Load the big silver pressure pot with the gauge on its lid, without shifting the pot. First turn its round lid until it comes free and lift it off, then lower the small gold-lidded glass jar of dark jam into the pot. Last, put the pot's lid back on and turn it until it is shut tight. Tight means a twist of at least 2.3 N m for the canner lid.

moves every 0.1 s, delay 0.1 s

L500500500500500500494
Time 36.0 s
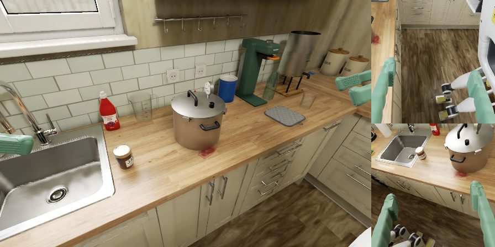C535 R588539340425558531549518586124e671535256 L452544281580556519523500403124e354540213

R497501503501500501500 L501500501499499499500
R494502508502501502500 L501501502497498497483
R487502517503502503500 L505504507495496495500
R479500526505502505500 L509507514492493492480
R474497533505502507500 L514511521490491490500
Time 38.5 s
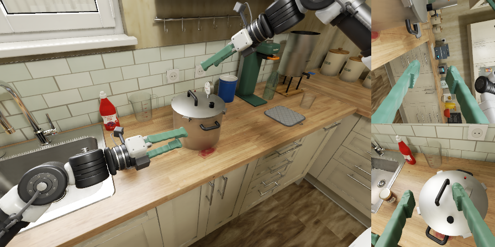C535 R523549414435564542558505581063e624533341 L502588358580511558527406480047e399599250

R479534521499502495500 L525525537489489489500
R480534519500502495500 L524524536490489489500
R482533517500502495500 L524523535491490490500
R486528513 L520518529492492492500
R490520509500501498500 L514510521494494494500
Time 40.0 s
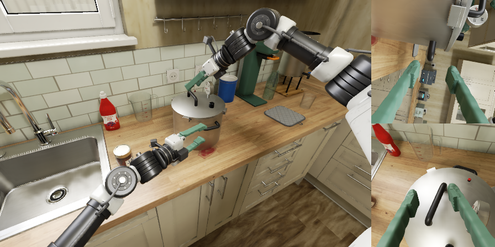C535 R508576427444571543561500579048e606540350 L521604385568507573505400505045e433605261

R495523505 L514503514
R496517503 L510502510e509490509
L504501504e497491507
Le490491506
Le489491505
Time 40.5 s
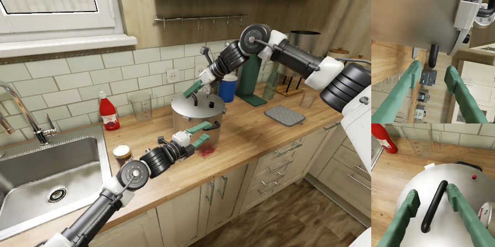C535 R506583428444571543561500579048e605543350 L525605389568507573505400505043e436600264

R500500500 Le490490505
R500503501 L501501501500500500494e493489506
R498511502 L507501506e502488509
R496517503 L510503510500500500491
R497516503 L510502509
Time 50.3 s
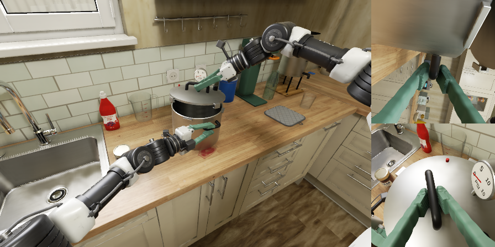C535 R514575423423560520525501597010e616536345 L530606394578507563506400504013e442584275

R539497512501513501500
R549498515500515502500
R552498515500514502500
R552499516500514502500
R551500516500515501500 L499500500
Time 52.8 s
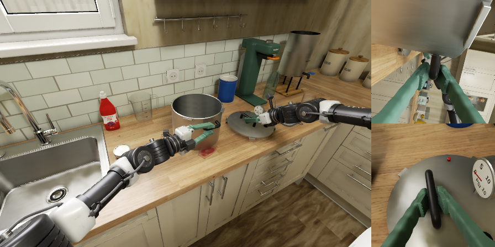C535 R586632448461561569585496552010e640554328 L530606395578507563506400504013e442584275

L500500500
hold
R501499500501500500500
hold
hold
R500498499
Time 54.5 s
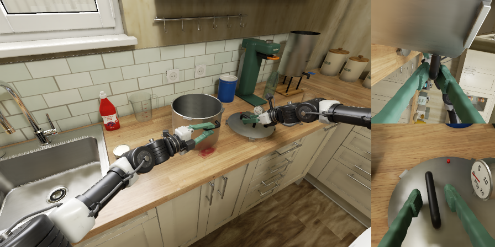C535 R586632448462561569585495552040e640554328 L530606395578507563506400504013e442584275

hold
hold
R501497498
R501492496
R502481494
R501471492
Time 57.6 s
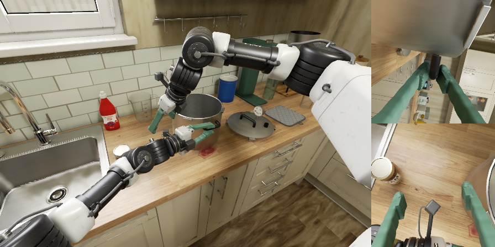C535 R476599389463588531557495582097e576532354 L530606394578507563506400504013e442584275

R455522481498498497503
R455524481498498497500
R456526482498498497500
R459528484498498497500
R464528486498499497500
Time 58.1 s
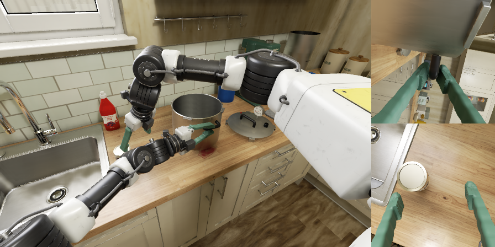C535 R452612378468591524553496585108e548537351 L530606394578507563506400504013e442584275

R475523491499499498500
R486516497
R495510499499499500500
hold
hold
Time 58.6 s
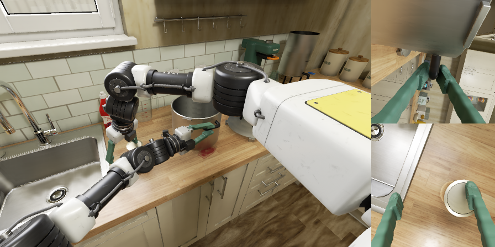C535 R440621374471593523551494586109e532540346 L530606395577507563506400504013e441584276

R498502499
R499496500
R505489504497498503500
R513484509498497504500
R520488514498496505500
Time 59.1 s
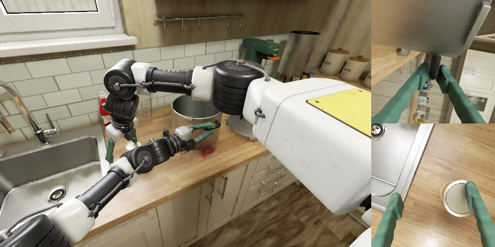C535 R441619374471593521550496586108e534539346 L531606394578507563506400504013e442584275

R523495517498495504500
R519500514498496503500
R511500509499497503500
R505500504
R502500501
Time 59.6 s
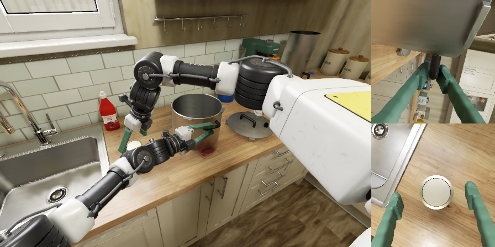C535 R450616382463591517544502590108e548540351 L530606394578507563506400504013e442584275

hold
hold
R499504501
R498510501
R495518501500500499500
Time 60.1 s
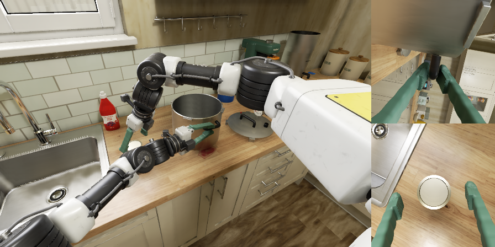C535 R450617382463591516544502590108e549540352 L530606394578507563506400504013e442584275

R494523503500501499487
R493526503501501499500
R494526503501500500478
R495519502501500500500
R497512502
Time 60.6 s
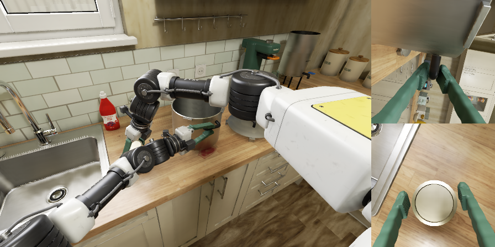C535 R447630383464592517544501590084e544547350 L530606394578507563506400504013e442584275

R498506501
hold
hold
R501500500500500500460
R500500500500500500460
R500500500500500500460
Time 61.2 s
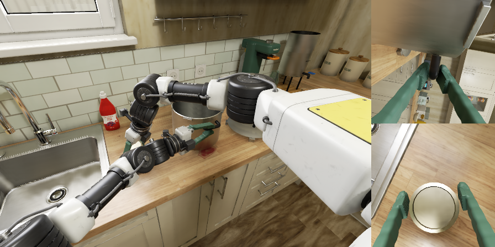C535 R446632384464592517544500590084e543548349 L530606394578507563506400504013e442584275

R500500499500500500460
R500500500500500500460
R500500500500500500490
R500499500500500500490
R500495500500500500490
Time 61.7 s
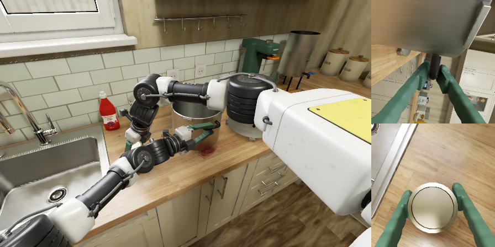C535 R446632384464592518544500590066e543548349 L530606394578507563506400504013e442584275

R500489500
R500477501500501500500
R503466502500503501500
R509455507501505501500e512474503
R516450512502507502500e515471505
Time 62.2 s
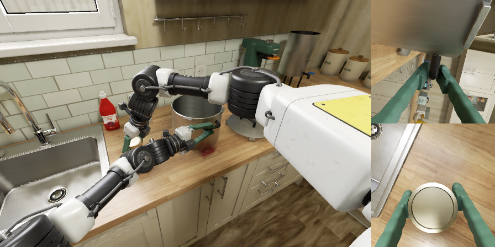C535 R447621384464591519547500588066e546541350 L530606394578507563506400504013e442584275

R522451517501508502500e521473504
R527456519501509502500
R530458522502509502500
R533462523502510501500
R535464525501511501500e525474499
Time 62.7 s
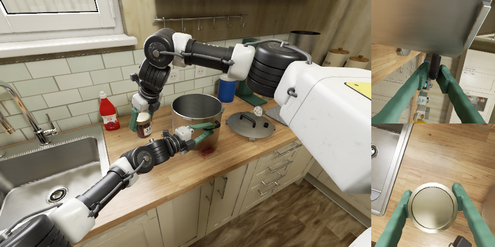C535 R459599394464589527559500581066e556531352 L530606394578507563506400504013e442584275

R537467526501511501500e525474498
R540471527502511501500e525474498
R542475527502512501500e526480497
R543478527502512501500e526485497
R546485527501512500500e524486496
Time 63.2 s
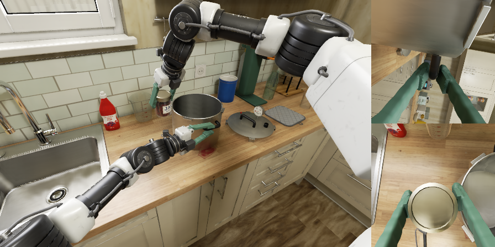C535 R479582409468587537575499566066e570518352 L530607394578507563506400504013e442584275

R547489528501513500500e524489496
R547496528502514501500e524495497
R546507527502513501500
R542516526502512501500
R529529523501510500500
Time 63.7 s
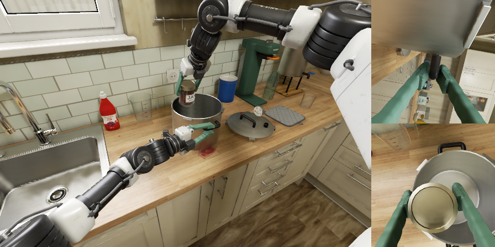C535 R507581426477586546590500544066e585517351 L530606394578507563506400504013e442584275

R515538519499507500500
R503543513498503499500
R499544508497501498500 L500500500
R497544506496500498500
R497543506495500499500
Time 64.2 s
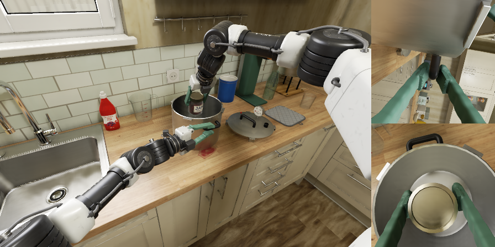C535 R513600434483587546593499536066e582526353 L530606394578507563506400504013e442584275

R498543506495500498500
R497541506496500498500
R497533504497500499500
R498525503498500499500
R500518501
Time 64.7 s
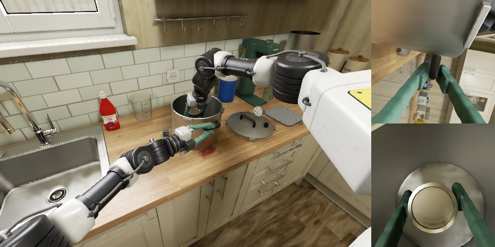C535 R511623437485591538593500536066e570538355 L530606394578507563506400504013e442584275

R500513500
R501509499
R501505499
R500502499
hold
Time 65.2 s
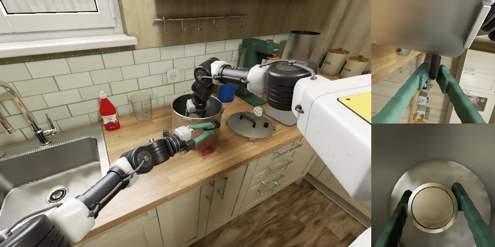C535 R511631438486592537593500536066e568542355 L530606394578507563506400504013e442584275

hold
R500500500500500500526
hold
hold
hold
hold
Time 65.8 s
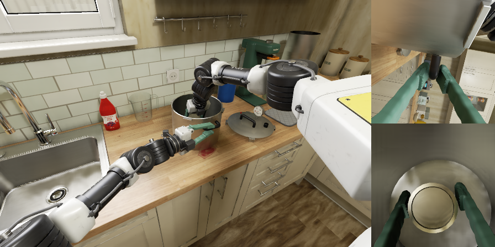C535 R511631438486592537593500536081e568542355 L530606394578507563506400504013e442584275

hold
R500497499
R501489498501500501500
R502476495503500501500
R503463492504500501500
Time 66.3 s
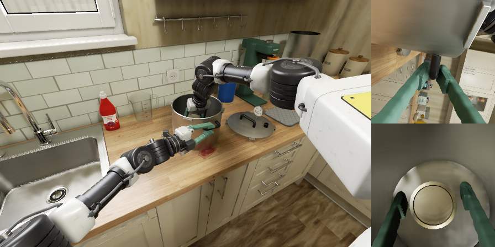C535 R511626437485591539593500536092e573539355 L530606394578507563506400504013e442584275

R504453490505500502500
R504449489505500502500
R506449489506499502500
R508450490506499502500
R520460494506500501500
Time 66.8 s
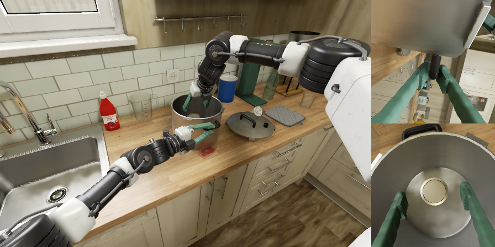C535 R514601432481585548593499537092e586530354 L530606394578507563506400504013e442584275

R537476499507500500500
R550491503508499499500e551499485
R554497504507499500500e553503482
R553501504507498500497
R553505504507497500500
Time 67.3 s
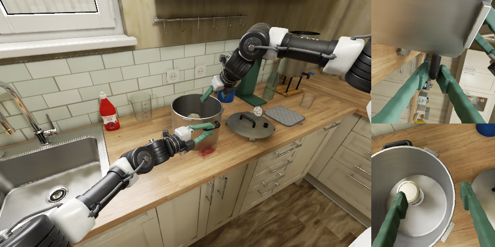C535 R536592432480578560593495537092e609527347 L530606394578507563506400504013e442584275

R552507505507496502486
R552511505506495503500
R550515505506494503486
R548518506506494504500
R546522506505494505484
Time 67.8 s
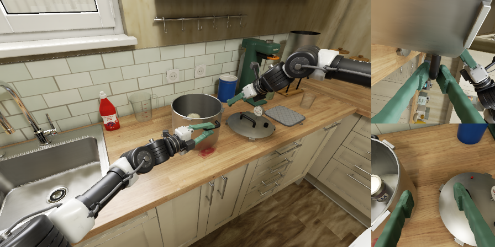C535 R565598435472569566589493545067e636536333 L530606394578507563506400504013e442584275

R545526506504494506500
R541529507504494506484
R536532508504494506500
R527530508503495505500
R514523507502497503500
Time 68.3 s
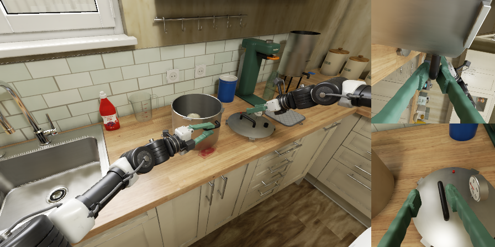C535 R587613440458561567584499554044e648543321 L530606394578507563506400504013e442584275

R504513505501498501500
R500505502
hold
hold
hold
R499503501500500500497
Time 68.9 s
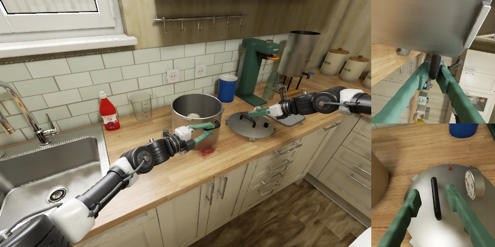C535 R589618442455560566583500556044e647545322 L530606394578507563506400504013e442584275

R498507503500500500491
R497513504
R496517505500501500492e492502509
R495520506e490503511
R495520507
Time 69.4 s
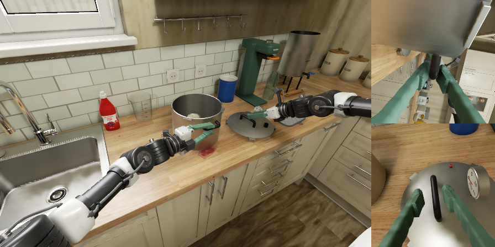C535 R587624444455560567583500556029e643547326 L530606394578507563506400504013e442584275

R495521507
R496519506
R497514504
R498509502
hold
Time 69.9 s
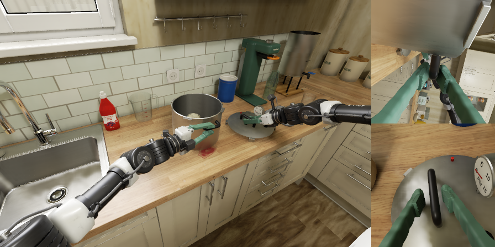C535 R585633447455559567583500556029e639550330 L530606394578507563506400504013e442584275

R498506501499499500470
hold
hold
hold
hold
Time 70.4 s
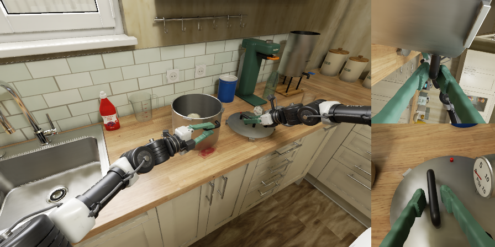C535 R586633447456559567583499556015e638550330 L530606395577507563506400504013e442584275

hold
hold
hold
R499503499499500500500
R499498499
R499489499
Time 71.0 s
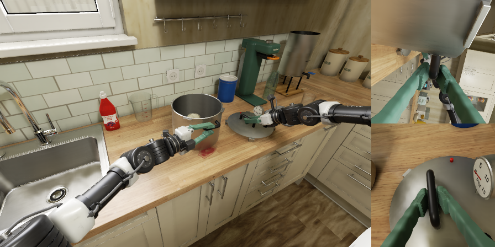C535 R585633447455559567583500556011e639550330 L530606394578507563506400504013e442584275

R499476499
R498461500501499501500
R497450499501497501500
R495444499502496501500
R491444498502496501500
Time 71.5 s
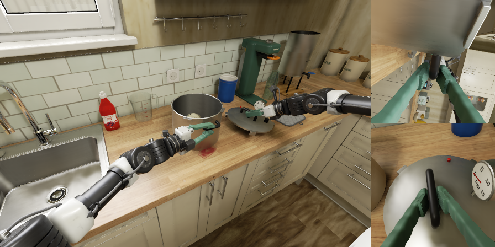C535 R584619446454560565582501557011e642546327 L530606394578507563506400504013e441584275

R486446497502494502500
R481447496502493503500
R475450494503492503500e501488500
R468454492503490504500e498487502
R462460490502489504500
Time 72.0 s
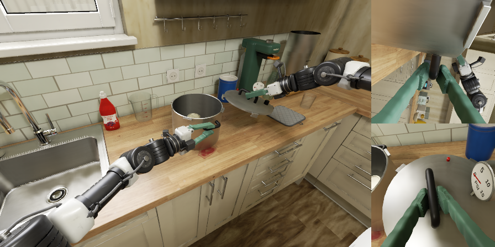C535 R576592444444557561575503566010e644539325 L530606394578507563506400504013e442584275

R458468488502488503500
R454475486502487502500
R451482485502486502500
R450489485502486501500
R450494484502487499500
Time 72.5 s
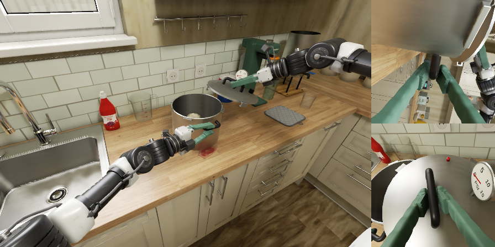C535 R553577437428552546557506582010e639535330 L530606394578507563506400504013e442584275

R450496484501488498500
R449496484501488497500
R450496484501488496500e474487519
R453495485501489496500
R462495488501491496500
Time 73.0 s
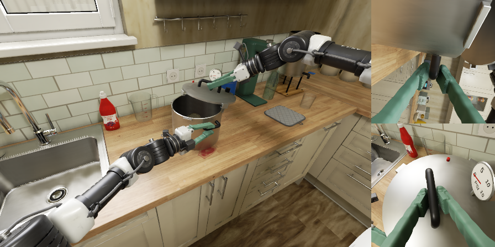C535 R525575427422556528536503593010e626531339 L530606394578507563506400504013e442584275

R475497492502494497500
R487499496502496498500
hold
hold
R501497499
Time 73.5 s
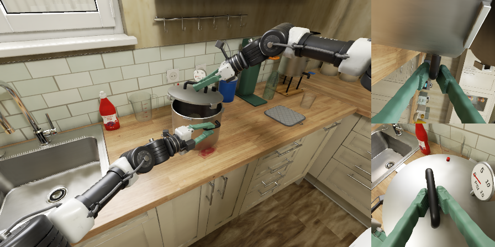C535 R512575423422559520525500597010e617528344 L530606394578507563506400504013e442584275

hold
hold
hold
R502501501500500500500
R504504501500500499500
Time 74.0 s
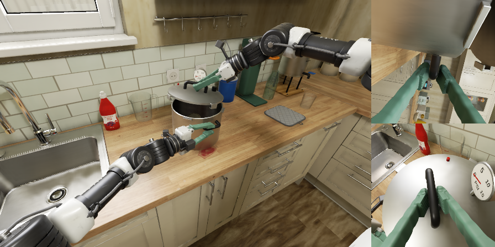C535 R512575423422559520526500597010e617528344 L530606394578507563506400504013e442584275

R505510501500501498500
R505513501500501498500
R504515500
R501513499501500499500
R499512497
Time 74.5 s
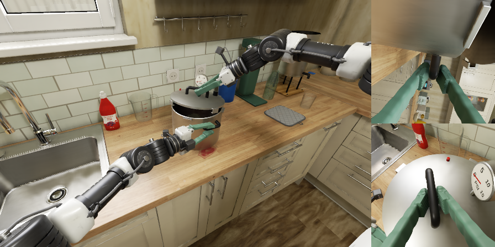C535 R514582424424562520526501596010e617529344 L530606394578507563506400504013e442584275

R497511494
R497513493
R498511494
R499508496
R499506497
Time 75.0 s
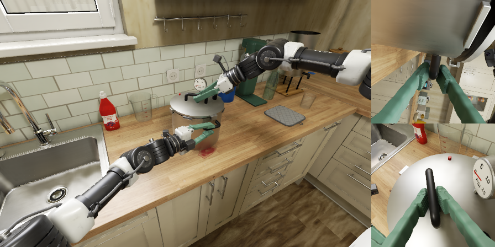C535 R513588422425563522526497596010e618532344 L530606394578507563506400504013e442584275

R499504498
hold
hold
R499504499497502502500
R498504499497505502500
R498504499497507502500
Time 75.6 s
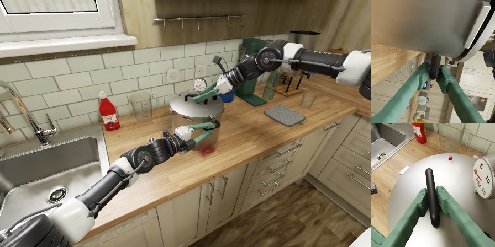C535 R513589422426563523527497596010e618532344 L530606394578507563506400504013e442584275

R497505499496507503529
R498505499496505503500
hold
hold
hold
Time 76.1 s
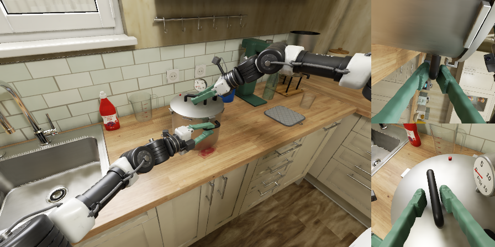C535 R512588421427562529536499593030e620534344 L530606395577507563506400504013e442584276

hold
hold
R501503502
R500499502499501499486
R499499503499504499500
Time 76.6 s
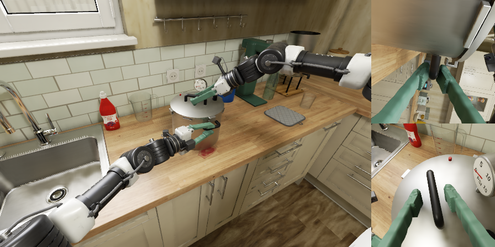C535 R512588422427562529536500593039e620534343 L530606394578507563506400504013e442584275

R497499503499508499468
R496501502499511499500e498496501
R495500503499513499469
R494501504499514499500
R493501506499514500500
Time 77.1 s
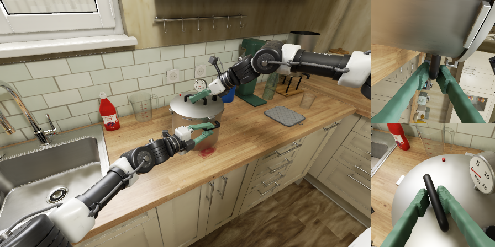C535 R510588423434564540552500585015e619532344 L530607395578507563506400504013e442584275

R493501505499513500500
R494502504499512500500
R495502503500509500500
R495502503500507500500
R496504502499508500500
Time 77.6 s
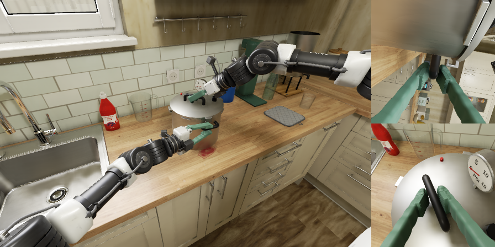C535 R509588424440564547562501578015e617532345 L528607395577507563506400504013e441585275

R496506503499511500500
R497510503499514500500
R498515502499517501500
R498519502499518501500
R499522501498517501500
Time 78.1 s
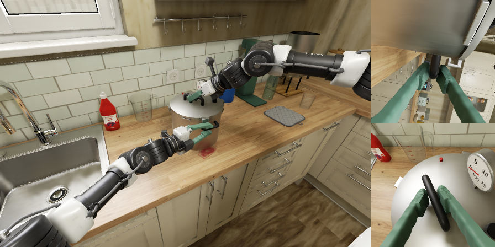C535 R509589425448564557575501566017e615532346 L528607395577507563506400504013e441585276

R499521500498515501500
R499522500498512501500
hold
hold
R500522499497511501500e489501505
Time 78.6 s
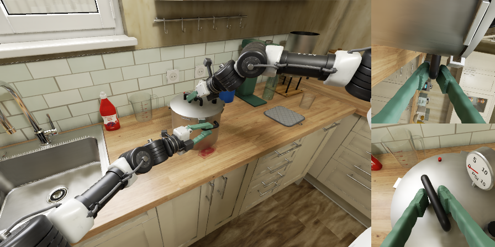C535 R508589426454563562581501559017e612532348 L528607395577507563506400504013e441585276

R499522500497516501500 Le502500501
R498522501497519501500
R498522501497521502500
R498522502497522503500
R498522502497522503500
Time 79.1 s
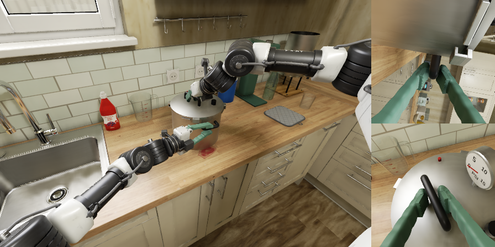C535 R508589427468563570592503540017e605530350 L529606395577507563506400504013e441585276

R498522502497522504500e461500510
R499522502498523504500e459501510
R499522502498523505500
R499521501498523505500
R499521500499521505500
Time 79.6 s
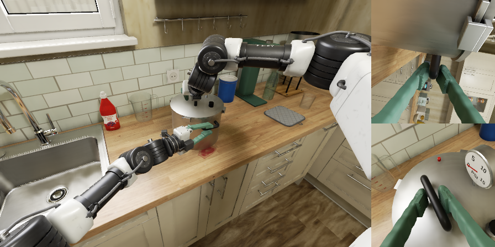C535 R507589429489563577599505511018e588527354 L529606395577507563506400504013e441585276

R500522500499521505500e459501504
R499522500499519504500e461499503
R499522500498517502500e463500503
Re463504502
R498523499
